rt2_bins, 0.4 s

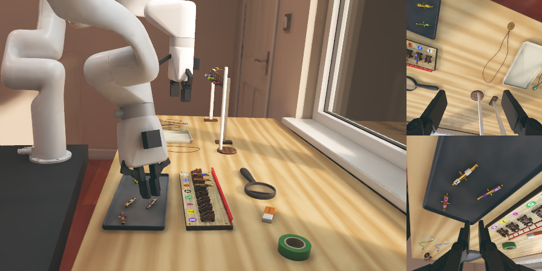R 346 -106 73, 15 -30 -94, 90 43 1, 15. L 467 274 211, 0 0 -100, -21 98 0, 89. Camera 293 -813 392, 22 94 -27, 98 -21 5

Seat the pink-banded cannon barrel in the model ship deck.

0 95 110 119 125 127 73 212 128 128 128 128 128 128 0
